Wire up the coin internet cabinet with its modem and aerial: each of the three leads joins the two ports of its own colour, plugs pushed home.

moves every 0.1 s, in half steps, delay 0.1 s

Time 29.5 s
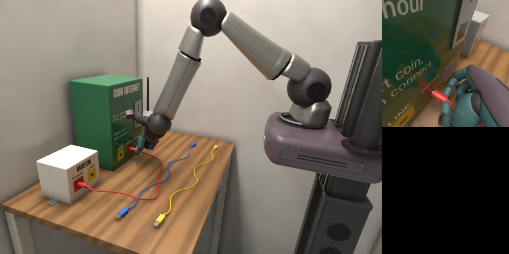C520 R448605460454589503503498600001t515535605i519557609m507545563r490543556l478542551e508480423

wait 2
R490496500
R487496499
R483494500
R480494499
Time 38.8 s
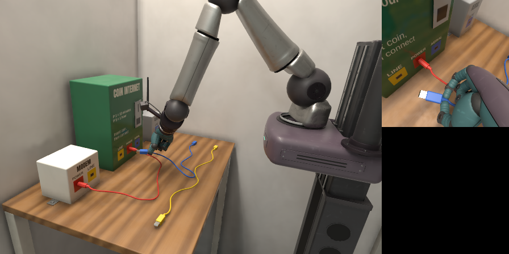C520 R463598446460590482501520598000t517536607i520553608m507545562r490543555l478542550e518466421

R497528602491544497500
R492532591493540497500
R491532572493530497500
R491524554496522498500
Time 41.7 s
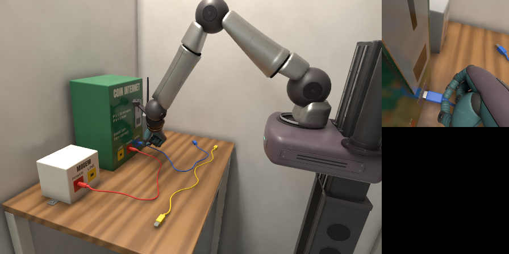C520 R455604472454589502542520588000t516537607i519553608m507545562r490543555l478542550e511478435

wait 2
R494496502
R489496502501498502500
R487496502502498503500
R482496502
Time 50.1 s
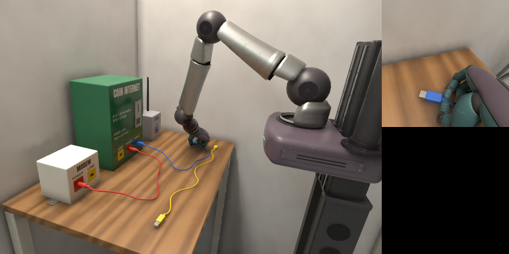C520 R510613505485593534591500542000t518536606i519553608m507545563r490543556l478541551e513485451

R450416515502470503500
R435428518502460503500
R425454522503454505500
R421476523503450505500e498492479
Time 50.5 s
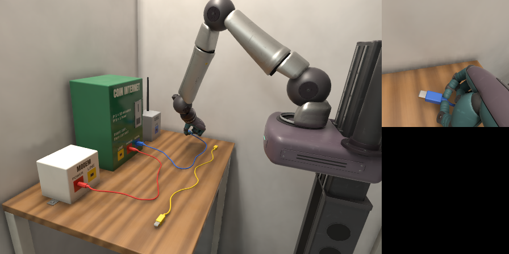C520 R501601508478592532583501556000t518536606i519553608m507545563r490543556l478541551e518475448

R419496524503450505500e486510483
R419508524503450505500e479520483
R423520521502452503500
R428528522502454503500t501507497i501493496l500501500
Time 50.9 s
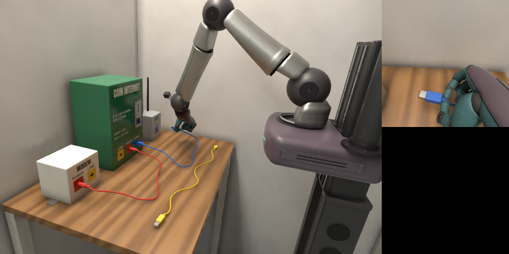C520 R488600511468591526564501577000t518536606i519553608m507545563r490543556l478541551e517475446

R439530517502460503500t501509496i501492495
R453528513502470503500t501510496i501491495
R473518506502482503500t501511495i502490494
Rt501510496i501491495
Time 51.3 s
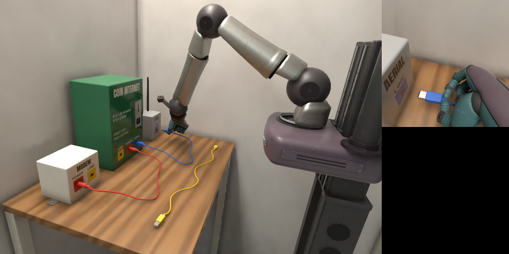C520 R478605514462591519546501589000t517536606i521552608m507545563r490543556l478542551e512481445

Rt501506497i498494497r499501500
R501500502
hold
hold
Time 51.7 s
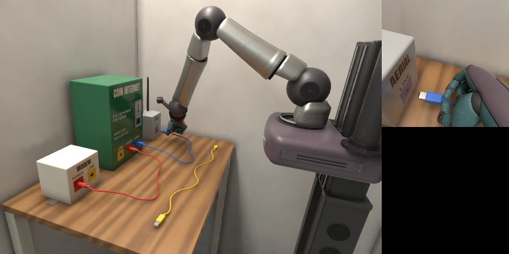C520 R477605514461590519544501590000t517536606i519553608m507545563r489543556l478542551e511482444

R493498505500504500500
R486498507501508502500
R480498509
R480498509499508503500
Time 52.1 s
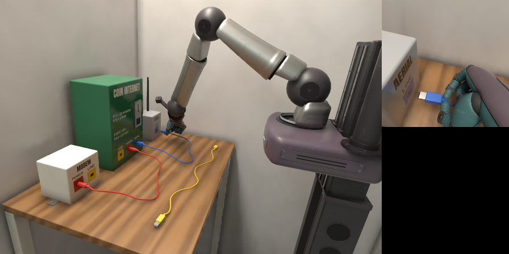C520 R475605515461590520546501589000t517536606i519553608m507545563r489543556l478542551e511483445

R481498508
R485498506
R488498503
R489498502
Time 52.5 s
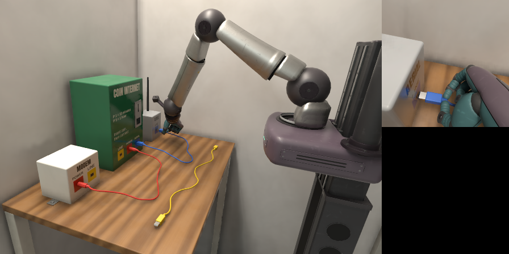C520 R472605516461590520549501587000t517536606i519553608m507545563r489543556l478542551e512484447

R494498502
R495498503
R494496502
R493494500501500502500t502508497i502493496
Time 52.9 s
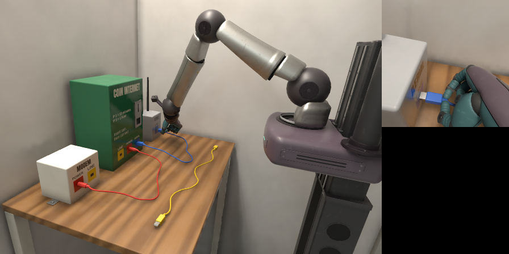C520 R471605517461590520549501587000t516536606i519553608m507545563r489543556l478542551e512484448

R492494498t502509496i502491495
R491494497502500503500t503510495i502490494
Rt502511494i501489493
Rt503513493i502488492
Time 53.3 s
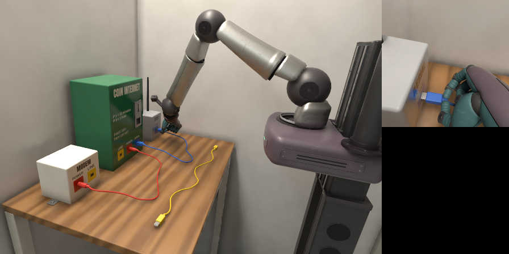C520 R470604517460589521549501587000t516536606i519553608m507545563r489543556l478542551e512484448

hold
hold
R494498502501498502500
R489498502501498504500
R487496502502498506500
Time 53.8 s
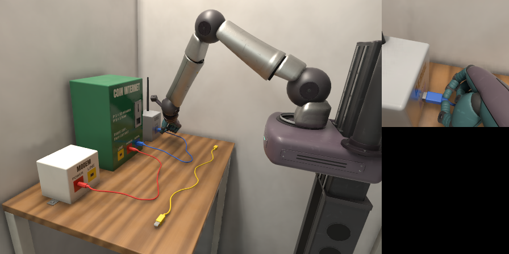C520 R469604517459589522549501587000t516537606i519553608m507545563r489543556l478542551e511484447

R484496501502500506500
R479496502502500506500
R478496503
R475494503501498504500
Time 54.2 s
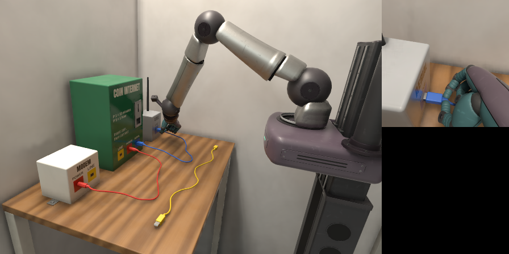C520 R469605517457588522549502587000t516537606i519553608m507545563r489543556l478542551e511485447

R472494502
hold
hold
hold
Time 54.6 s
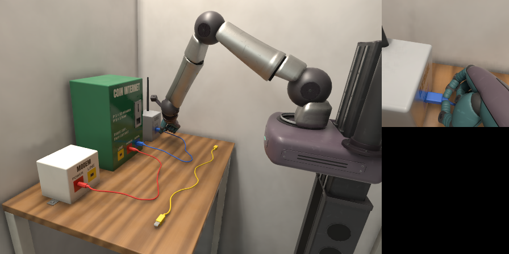C520 R468604517457587522549502587000t516537606i519553608m507545563r489543556l478542551e511486447

R489496502
R497498502t503508496i502493495m500500503r500499502l501499501
R501498502t502499499i500503498m500499506r500499503l501498505
R502498503t501493501i498510500m499499510r501498508
R504498502t501491502i497511501m499499508
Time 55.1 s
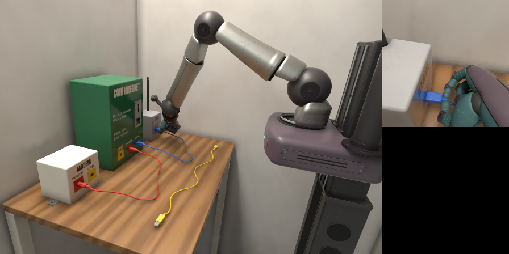C520 R468605517456587522549502587000t517537605i521554607m507544566r490542558l478541553e510486446

R506498501t502491503i498509501m500500506r500499505e496502491
R506496498t502493502i499503500m500500502r500499503l500500502e496500491
R505494497t502495501
R505486497
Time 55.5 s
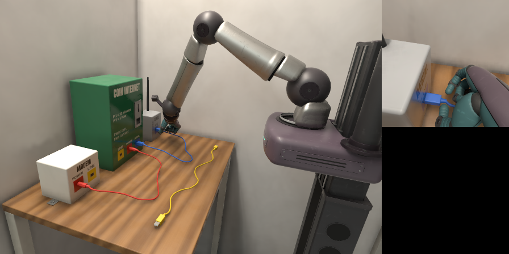C520 R468605518456587522548502587010t517529607i517565608m506543574r490541565l478540556e510486445

R512480497t500501500l500500501
R522472493500504500500t499503499
R535466488500508500500
R554462480499520498500l500499501
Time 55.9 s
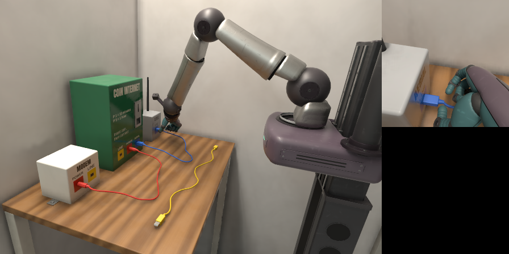C520 R470602517456587522549502587012t518527607i517565608m506543574r490540566l478540558e511483445

R570464471497532499500t500501500
R578472469496542498500
R575482468496548498500l501500501
R572490470495550496500
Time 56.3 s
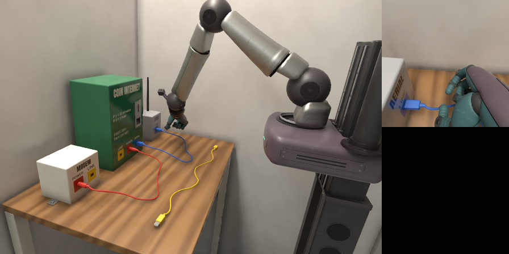C520 R479596513460587527561503579010t517529606i517565608m506543574r490540566l478539559e515476443

R566496472495552496500
R564498473495552496500
R561500473495552496500
R561500473495550496500
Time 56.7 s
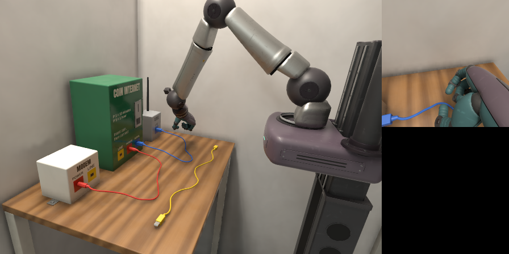C520 R491595509470589535581504559010t517529606i517565608m506543574r490540566l479539560e517473445

R561502473496550498500
R561502473494550499500
R560502474494552499500e505502514
R561504475493552497500
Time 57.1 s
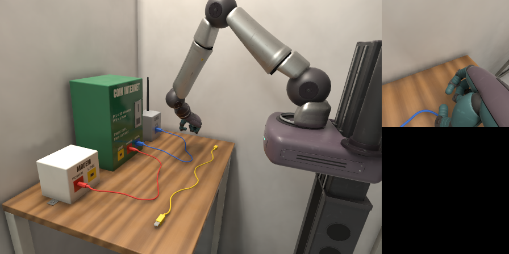C520 R501596505482590540594504534010t517529606i517565608m506543574r490540566l479539560e519473447

R561508475495550496500
R561512475495550496500
R561518475496550498500
R561524475496552498500
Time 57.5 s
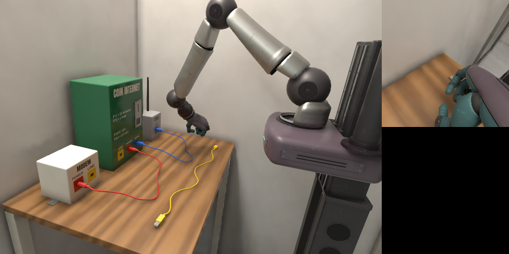C520 R511597501495591541600503506010t517529606i517565608m506543574r490540566l479539560e520474450

R561530475496550498500e516524555
R559536477495550496500e523530569
R556540479493546497500e529532577
R546538483494540499500e525532565
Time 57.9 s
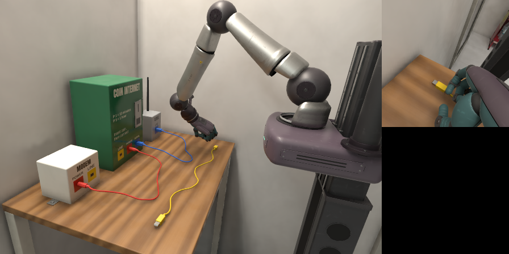C520 R521601497507592539598501478010t517529606i517565608m506543574r490540566l479539560e521477457

R535530488497530499500e521526551
R522520490
R511508495
hold
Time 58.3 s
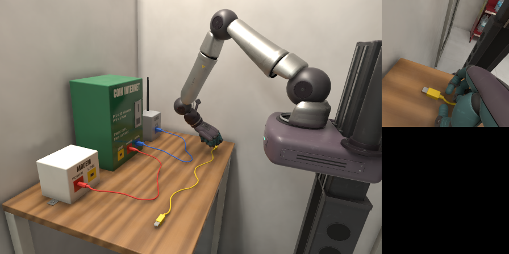C520 R527607494515593534592500460010t517529606i517565608m506543574r490540566l479539560e525481466

hold
R510508500500496500500
R516518499500492500500
R525530497500490500500
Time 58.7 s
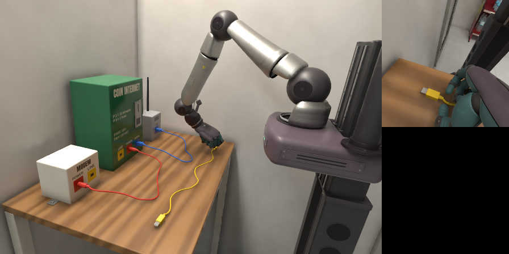C520 R528608494515593534592500460010t517529606i517565608m506543574r490540566l479539560e525482467

R525536497498490501500
R519536496498492501500
R513530498
R508520497
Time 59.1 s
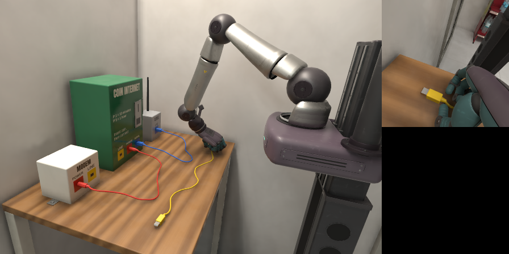C520 R531614494513593535594500465010t517529606i517565608m506543574r490540566l479539560e524484468

hold
hold
Rt500504500i501495500
hold
Ri501495500
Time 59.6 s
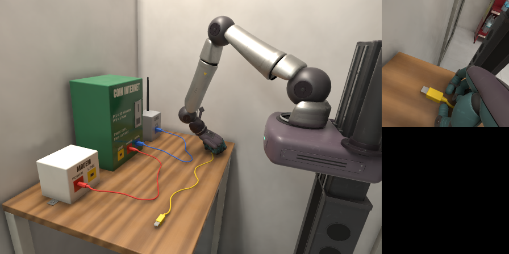C520 R532615494513593535594500465009t518530606i518564608m506543574r490540566l479539560e523486468

Ri500495500
Rt499502500i500495500
Ri500495500
Rt500503500i501495500
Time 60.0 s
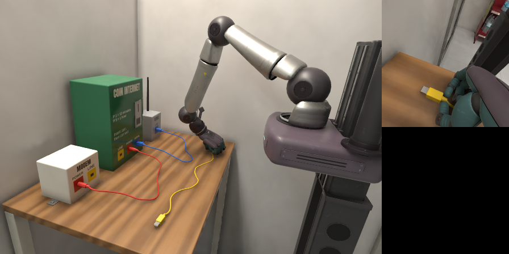C520 R532615494513593535594500465002t518534606i518558608m506543574r490540566l479539560e523486468

Ri501495500
Rt500503500i500501500
Rt500499500i500499500
Rt500504498i500495497m500500499r500500499l500500499
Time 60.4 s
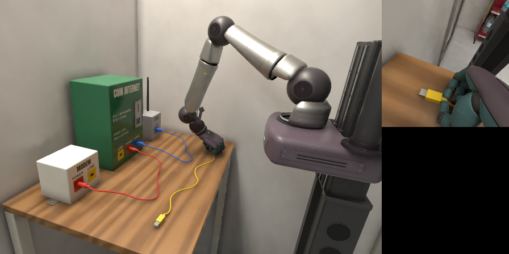C520 R532615494513593535594500465000t518535606i519554608m506543574r490540566l479539560e523486468

Rt501508496i502490495m500500497r500500497l500500497
Rt502512494i503488493m500500497
Rt501510495i501490494m500500497r500500497l501500497
Rt501506498i500494497m500500497r500500497l501501498
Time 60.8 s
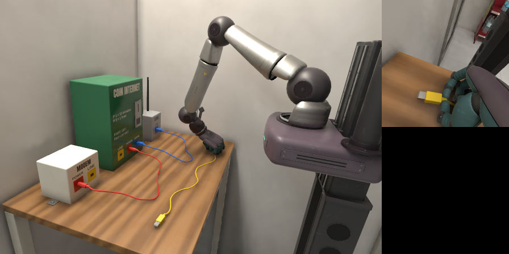C520 R532615494513593534594500465000t517536605i521552607m506543571r490540564l479539557e523486468

Rt501505499i501495498m500500497r500500497l501501498
Rt501506498m500500497r500500497l500500498
Rt501507497i500493496m500500497r500500497l500500498
Rt501509496i500491495m500500497l500500498
